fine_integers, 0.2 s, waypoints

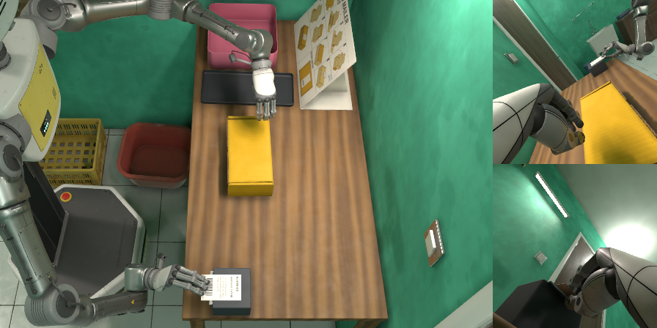R 581 -376 877, 95 -29 -7, 7 -2 100, 2, tips 17 39 134, 25 58 136, 6 57 135, -11 56 132. L 725 178 959, 7 -25 -97, -23 94 -26, 5, tips 17 -40 134, 25 -62 135, 6 -62 136, -11 -63 132. Base. Camera 668 -899 2418, 1 52 -85, 100 4 4
58052,-37560,87659,13944,10349,9621,206,1666,3924,13441,2502,5751,13572,637,5749,13544,-1108,5636,13189,72460,17840,95916,-3753,30562,-4056,550,1679,-3987,13412,2463,-6151,13550,611,-6162,13560,-1139,-6280,13168,0,0,0

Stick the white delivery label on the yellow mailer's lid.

57996,-37545,88484,13927,10367,9592,0,1794,4630,13302,2428,5251,13510,637,5545,13535,-1108,5408,13099,72466,17880,95904,-3844,30581,-4015,508,1662,-3983,13409,2460,-6151,13566,613,-6221,13560,-1141,-6273,13170,12,-3,-6
